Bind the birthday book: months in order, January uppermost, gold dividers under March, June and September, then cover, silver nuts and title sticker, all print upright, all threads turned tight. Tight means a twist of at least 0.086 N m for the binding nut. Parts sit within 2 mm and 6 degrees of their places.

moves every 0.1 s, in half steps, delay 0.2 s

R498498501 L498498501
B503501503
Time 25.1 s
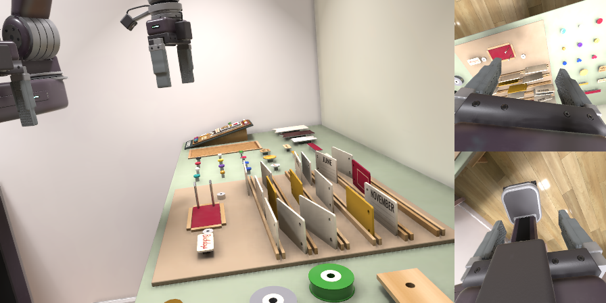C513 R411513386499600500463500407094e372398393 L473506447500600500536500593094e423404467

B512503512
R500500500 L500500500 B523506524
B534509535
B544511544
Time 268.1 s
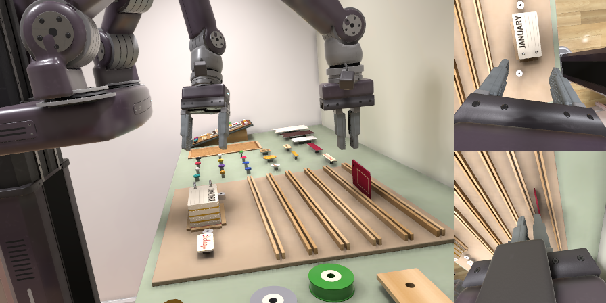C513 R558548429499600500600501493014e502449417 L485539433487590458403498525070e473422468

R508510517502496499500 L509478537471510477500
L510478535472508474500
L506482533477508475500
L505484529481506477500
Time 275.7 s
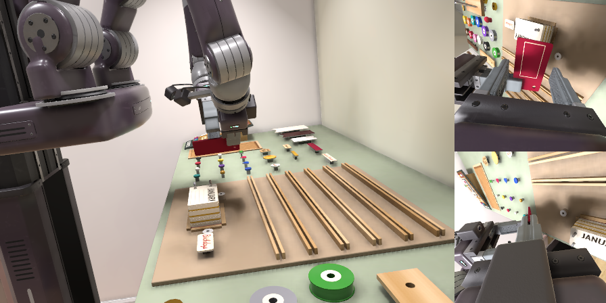C513 R499538436495571570505570429002e480432398 L490539439505570429495571570070e479429483

hold
L498500501
L497500502500500500481
hold
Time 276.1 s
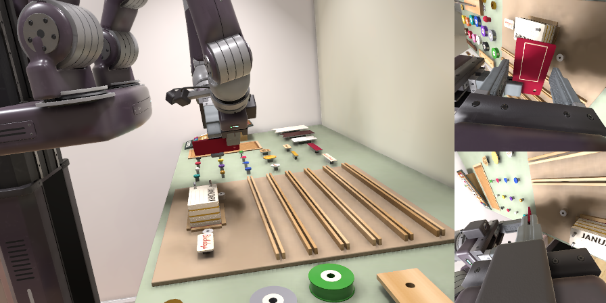C513 R499538436495571570505571429002e479432398 L490541437505571429495571570070e480431481

hold
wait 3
R497498500500500500512
hold
hold
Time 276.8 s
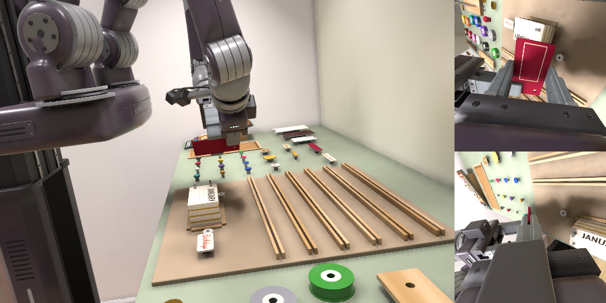C513 R499539436495571570505571429002e480432398 L490541437505570429495571570055e480431481

R498498501
R499494498
R498490491
R499482483
R500474472498498497500
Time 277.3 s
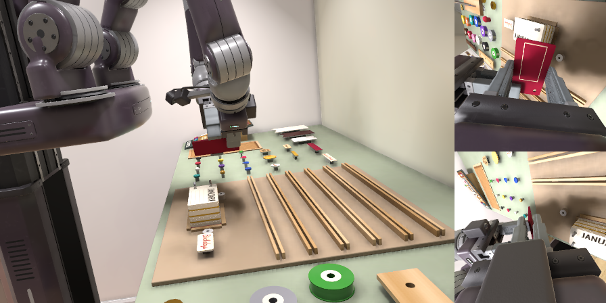C513 R499538436495571570505571429014e479431398 L490541437505571429495571570055e480431481

R502478468495492491500 L499498498501498502500
R506492469490484485500 L498500497503496508500
R509502473488478482500 L494502492507492515500
R512506473485476478500 L493504488510486523500
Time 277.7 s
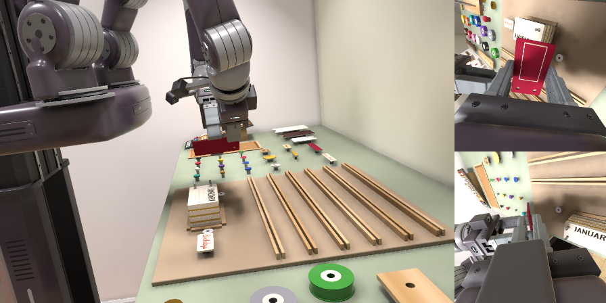C513 R500534430496572569509569428014e476428396 L490541437505571430494571571055e480431481

R509508473485476478500 L492504486514482527500
R509508473485476481500 L490504485516480526500
R510508474485476481500 L490504485516480526500
R510508474485474481500 L490504485517478525500
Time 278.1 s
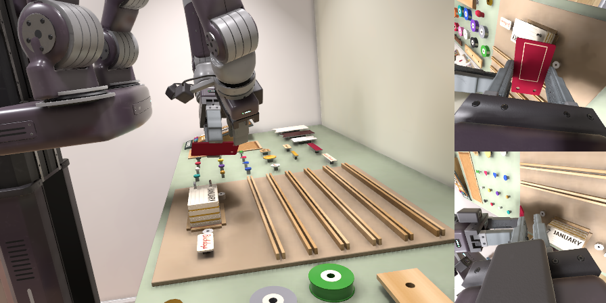C513 R502535424496579561532559426014e475427395 L489542435499576435476563574055e479429477

R509508475483474482500 L490504485519478523500
R509508475485474484500 L490504485517476522500
R509506473485472484515 L490504485517474522500
R509506473485472484500 L492504483519474521500
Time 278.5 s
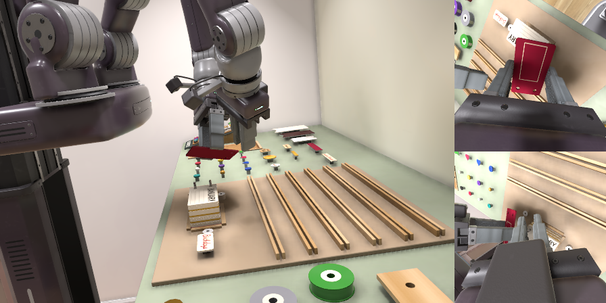C513 R505537418497586551553545428014e475427396 L488543431494584446453546576055e477428471

R510508474483472485500 L493504485519474518500
R509508473484470487500 L492504486520472515500
R509506473484470487500 L490504485521470514500
R510506471484470487500 L492504483520470512500
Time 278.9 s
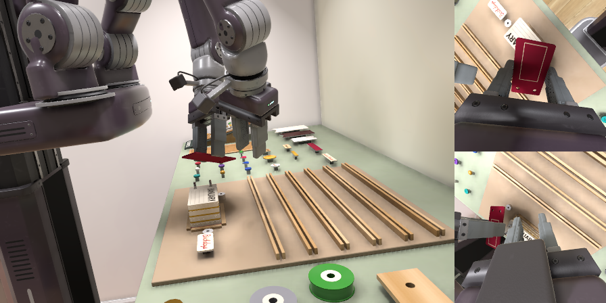C513 R508539411497591541573530438029e475427396 L486545427490590457433526569055e475427465

R512506473484470490500 L493504485519470511500
R510506474484470490500 L493504485520470509500
R510508474484468490500 L493504485521468507500
R510508471483468491500 L493504485521468504500
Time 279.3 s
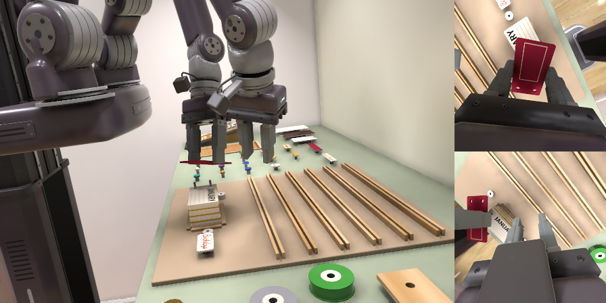C513 R510541405498595530588516455029e476427396 L485546423489594469417509555055e472427459

R510506471481468492500 L493502485520466502500
R510506471482468494500 L495502484518466501500
R510506471483466495500 L493504485518466501500
R510506471483466495500 L495504484519466498500
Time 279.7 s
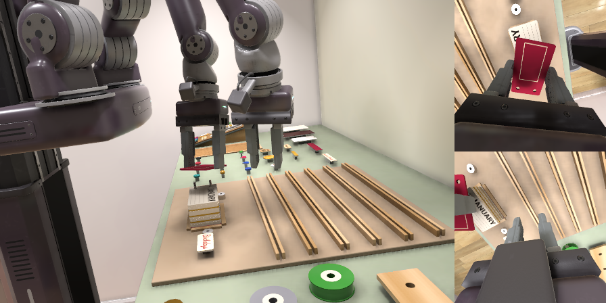C513 R513543398499598517597506477029e477428396 L484547419492598481406498534055e468428453

R509504473485470494500 L493506485518466496500
R507504477486474496500 L494512487515468493500
R505502483489482499500 L496518488512472493500
R502500493494490499500 L497520492506480495500
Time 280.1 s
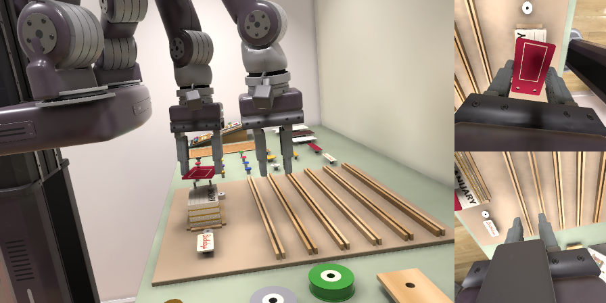C513 R516545391500600506600500502029e479429396 L483548415495600494401496509055e464431447

R502500499497496500500 L498516497503488498500
R498498501 L497508500
hold
L498500501
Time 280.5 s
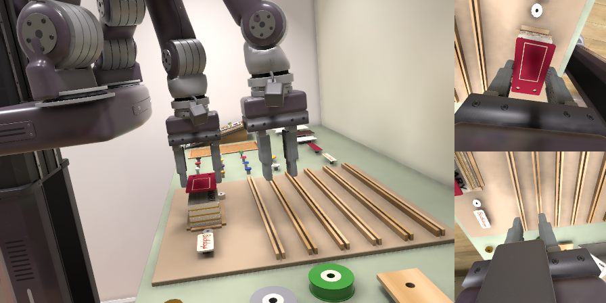C513 R517546389500600501599500511029e480430396 L483553413499600500400499493055e463435443

hold
hold
hold
hold
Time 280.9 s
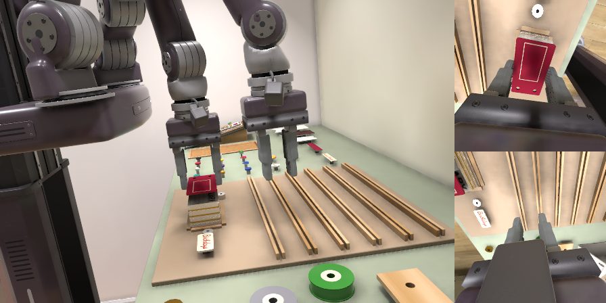C513 R517546389500600500599500511029e480430397 L483553413499600500400499493055e463436443

L497498502
hold
L498496504
hold
R498498504
L498500501
R498498501
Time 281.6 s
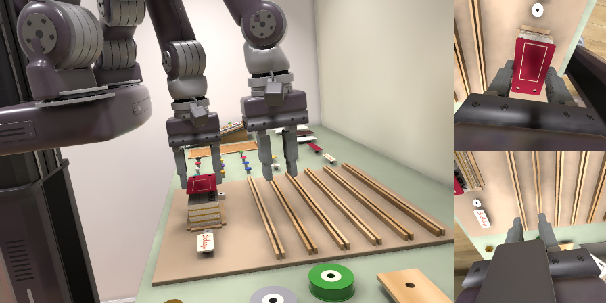C513 R517546389500600500599500511029e480430397 L483553414499600500400499493055e463436443

L497504500
L496508498
L497514500
L498518501
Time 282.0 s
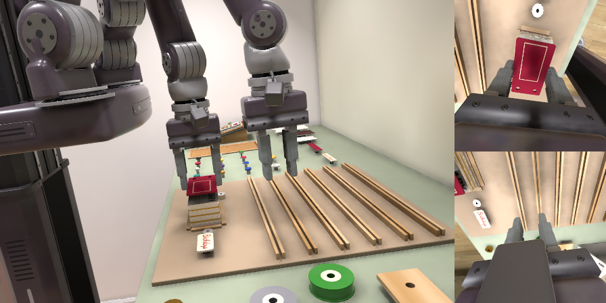C513 R517546389500600500599500511029e480430397 L483554413499600500400499493055e463437442

L497514502
L498506501
hold
L498498501500500497510
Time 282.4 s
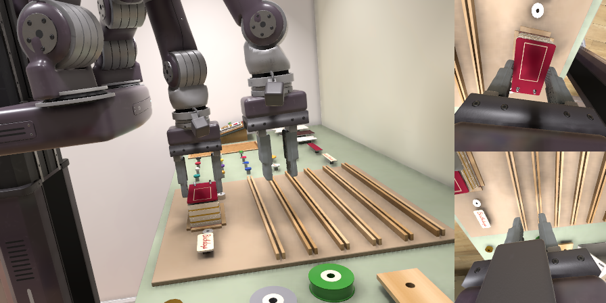C513 R517546389500600500599500511029e480430397 L483557413499600500400499493055e464439441

hold
L498498501500500500500
hold
hold
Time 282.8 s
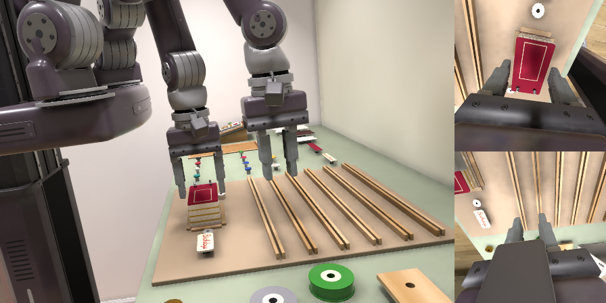C513 R517546389500600500599500511029e480430397 L483558413500600501400500493065e463439441

L497500502500500500492
hold
hold
hold
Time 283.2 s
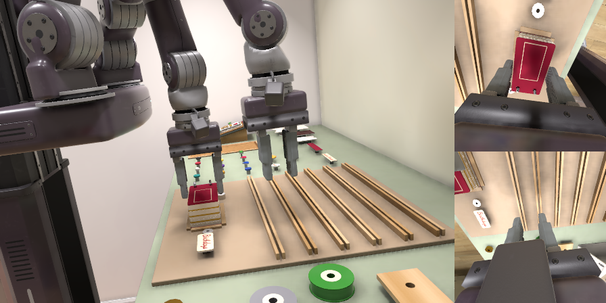C513 R517546389500600500599500511029e480430397 L483558413500600501400500493057e464439441

hold
L498490501
L498480501
L498470501
L497466502
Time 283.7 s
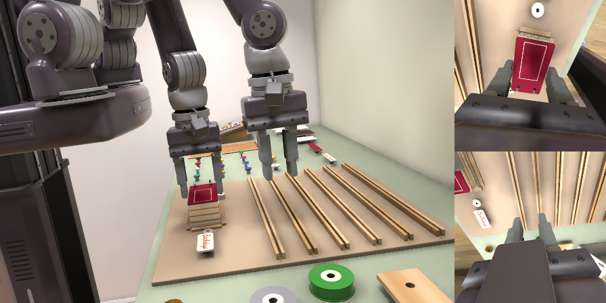C513 R517546389500600500599500511029e480430397 L483557413500600501400500493057e463439441

L497470502
L498478501
L498488501
L498496501
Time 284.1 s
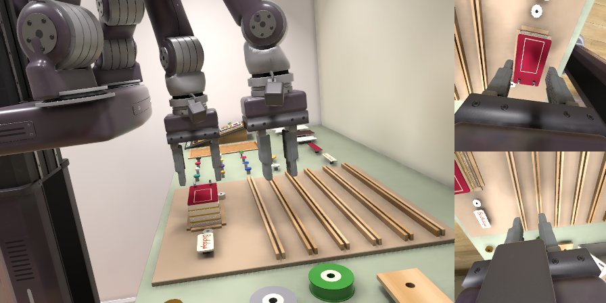C513 R517546389500600500599500511029e480430397 L483551413500600500400500493057e462434443

hold
hold
B499500500
B490500500
B476501500
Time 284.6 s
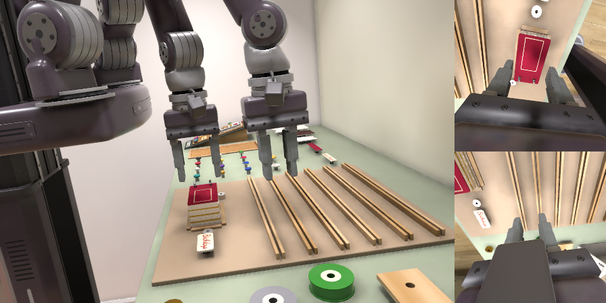C513 R517546389500600500599500511029e479430397 L483549413500600501400500493057e461433444

B462502500
B455502500
B457502500
B468501500
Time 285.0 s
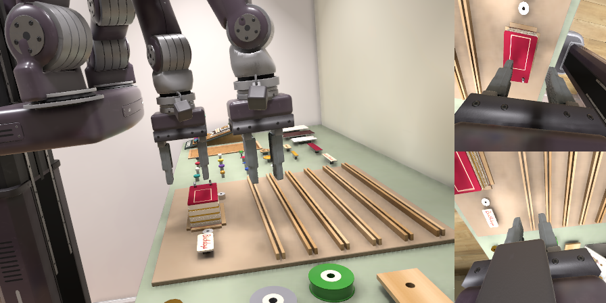C513 R508546389499600500599500511029e470429396 L474550413499600501400499493057e452433444

B484500500
hold
hold
hold
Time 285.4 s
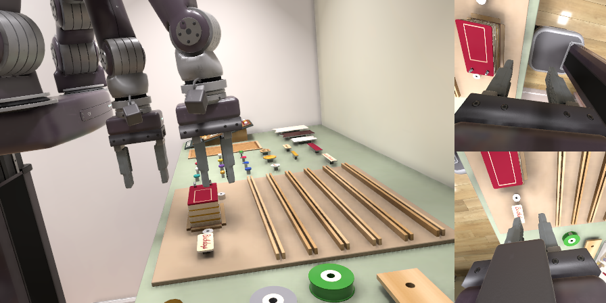C513 R492545388501600500599499511029e456430395 L458549412500600501400501493057e438433443

hold
hold
hold
hold
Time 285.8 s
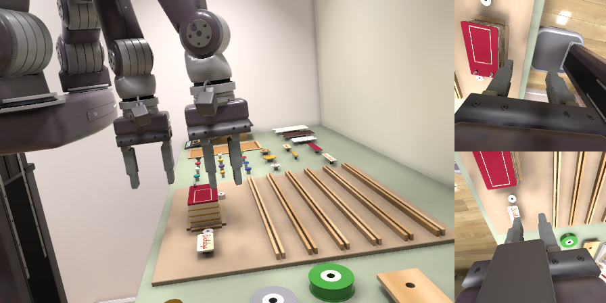C513 R494546388500600500599500511029e456430396 L460549412500600501400500493057e438433443

hold
hold
L507498515500496500500
L518498529500490500500
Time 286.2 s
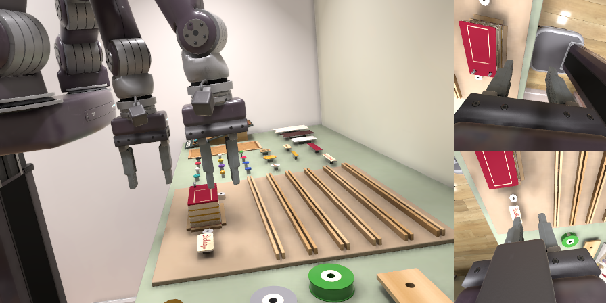C513 R494546388500600500599500511029e456430395 L460549412500600501400500493057e438433443

L538498551500482500500
L553498573500476500500
L560498582500472500500
R498498504 L563498585502470499500
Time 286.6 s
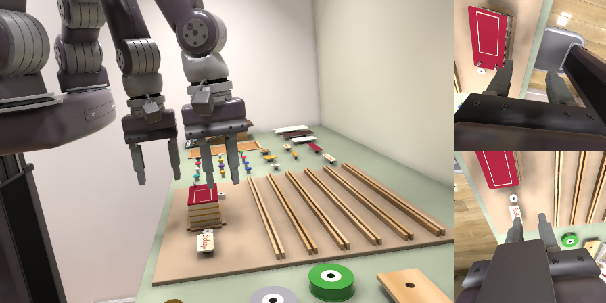C513 R494546388500600500599500511029e456430396 L464549418499600501401500486057e442432446

R497498510500494500500 L565496589502468499500
R497500518500488500500 L565498589502468499500
R493502533500478500500 L565498589500470497500
R492504547500470500500 L565498589500470497500
